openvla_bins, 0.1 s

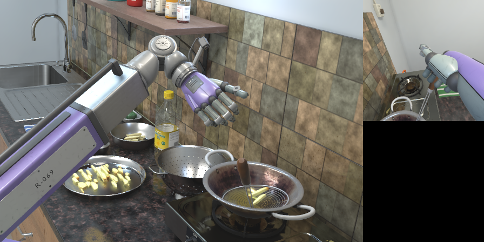R 122 -12 1047, 71 65 28, 14 27 -95, 0, tips 60 98 79, 22 66 104, 5 68 109, -12 64 105, -30 59 92. Camera 799, 6 -93 -37

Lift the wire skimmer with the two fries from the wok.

135 128 129 118 118 132 0 131 126 129 128 129 129 128 129 128 128 128 128 128 128 128
